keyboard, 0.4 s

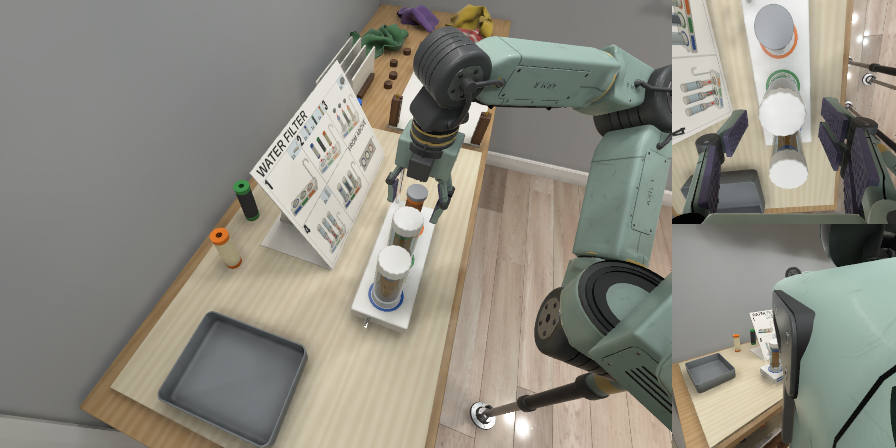R 131 447 374, 0 100 1, 89 0 -46, 72. Base. Camera 685, -2 81 59, 100 2 0

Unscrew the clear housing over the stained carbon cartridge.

> a3 s5 e1
